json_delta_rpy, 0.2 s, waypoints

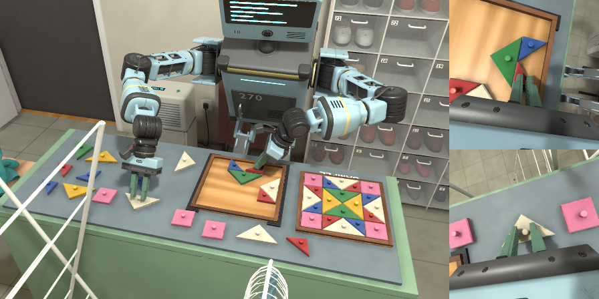R 723 -283 47, 50 -3 -87, -5 -100 0, 23. L 495 46 54, 0 -50 -87, -100 -1 1, 7. Base. Camera 1488 163 858, -78 -18 -60, -24 97 1

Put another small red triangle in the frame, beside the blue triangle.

{"right": {"position": {"x": 0.0, "y": -0.1, "z": -4.8}}, "left": {"position": {"x": 0.2, "y": 0.1, "z": -6.9}, "rotation": {"roll": 0.0, "pitch": -0.1, "yaw": 0.1}, "grip": 0.04}, "base": {"forward": 0.0, "left": 0.2, "turn_left": 0.0}}
